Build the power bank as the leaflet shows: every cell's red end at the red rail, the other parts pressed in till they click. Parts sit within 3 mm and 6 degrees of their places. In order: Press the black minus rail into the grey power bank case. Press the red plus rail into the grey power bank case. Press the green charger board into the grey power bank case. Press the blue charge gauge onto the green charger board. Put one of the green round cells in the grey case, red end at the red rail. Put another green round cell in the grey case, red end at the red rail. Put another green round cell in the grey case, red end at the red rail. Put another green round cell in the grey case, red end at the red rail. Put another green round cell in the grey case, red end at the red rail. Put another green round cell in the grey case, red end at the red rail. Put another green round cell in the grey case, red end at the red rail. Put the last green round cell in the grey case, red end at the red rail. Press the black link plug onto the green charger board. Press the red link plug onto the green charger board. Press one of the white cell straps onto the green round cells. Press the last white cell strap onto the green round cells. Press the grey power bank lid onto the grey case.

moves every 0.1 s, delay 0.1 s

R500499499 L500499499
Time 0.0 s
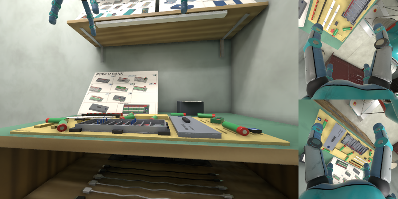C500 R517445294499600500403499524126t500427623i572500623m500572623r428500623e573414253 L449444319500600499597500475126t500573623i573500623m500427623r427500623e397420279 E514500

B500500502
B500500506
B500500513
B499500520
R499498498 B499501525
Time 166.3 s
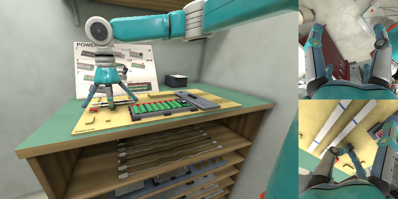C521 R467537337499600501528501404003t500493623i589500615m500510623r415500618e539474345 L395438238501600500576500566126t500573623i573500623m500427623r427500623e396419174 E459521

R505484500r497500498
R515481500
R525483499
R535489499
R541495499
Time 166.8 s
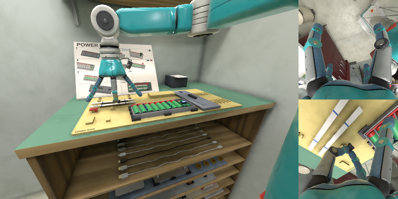C521 R473530336499600501528501404003t500493623i587500616m500510623r415500617e545470346 L395438238501600500576500566126t500573623i573500623m500427623r427500623e396419174 E459521

R547498499
R551499499
R552499499
R553499499
R552499499
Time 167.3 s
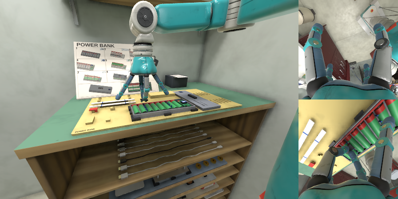C521 R499530336499600501528501404003t500493623i587500616m500510623r414500617e571467345 L395438238501600500576500566126t500573623i573500623m500427623r427500623e396419174 E459521

R551500499
R547501499
R542501499
R534501500
R527502500
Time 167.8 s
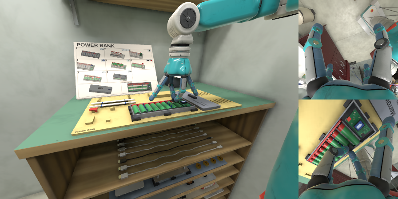C521 R525530336499600501528501404003t500493623i587500616m500510623r414500617e596461335 L395438238501600500576500566126t500573623i573500623m500427623r427500623e396419174 E459521

R516501499
hold
hold
hold
R500501501500499500500
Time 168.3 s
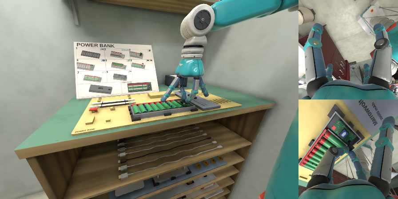C521 R533531336500600501529501404003t500493623i587500616m500510623r414500617e602458330 L395438238501600500576500566126t500573623i573500623m500427623r427500623e396419175 E459521

R499503502
R499504501
R500504500
R501503500
R500502500
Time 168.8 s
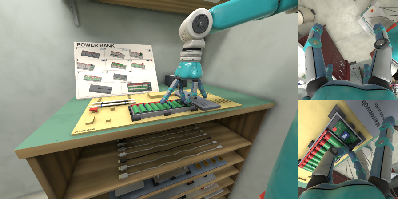C521 R532533336500600501529501404001t500495622i587500616m500509623r414500617e602459331 L395438238501600500576500566126t500573623i573500623m500427623r427500623e396419174 E459521

R500504501t500502499r499500499
R500506501
R500499500500500500500
hold
hold
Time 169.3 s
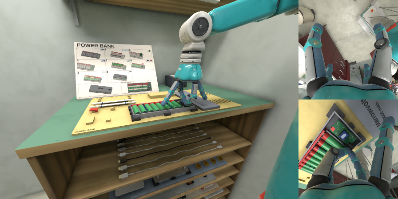C521 R533534336500600501530501404000t500497621i587500616m500508622r416500618e601460331 L395438238501600500576500566126t500573623i573500623m500427623r427500623e396419175 E459521

hold
hold
R500498502r498500498
R500497502t500499500i501500499m500494497r495500497
R500496502t500495501i504500497m500499499r494500496
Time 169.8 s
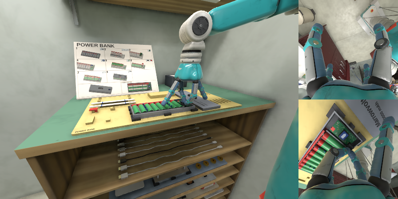C521 R533534336500600500530500405000t500497621i587500616m500509623r417500619e601459331 L395438238501600500576500566126t500573623i573500623m500427623r427500623e396419175 E459521

R500495502t500491502i507500495m500503500r488500491
Rt500491502m500504500r492500494
hold
Ri505500496r497500497
Rr497500497
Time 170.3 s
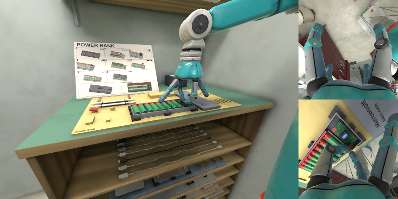C521 R532533337500600501530501404011t500487623i593500612m500512623r408500612e602459331 L395438238501600500576500566126t500573623i573500623m500427623r427500623e396419174 E459521

Ri503500497r497500497
hold
R500499499
Ri503500497
Ri503500497
